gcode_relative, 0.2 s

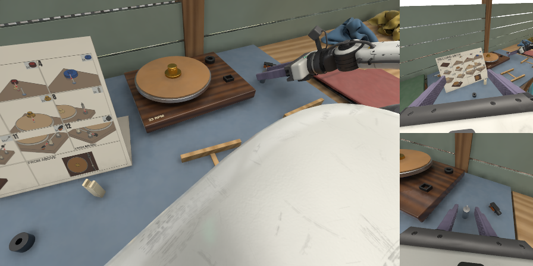R 386 -659 38, 82 -4 -57, -4 -100 0, 50. L 328 280 348, 65 -67 -35, -71 -70 3, 128. Base. Head -45 50. Camera 125 -54 421, 45 -45 -77, -71 -71 0

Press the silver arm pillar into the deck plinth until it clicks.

T1 G91 G1 X0.0 Y0.1 Z-0.8 A0.0 B-0.1 C0.1 S50.4
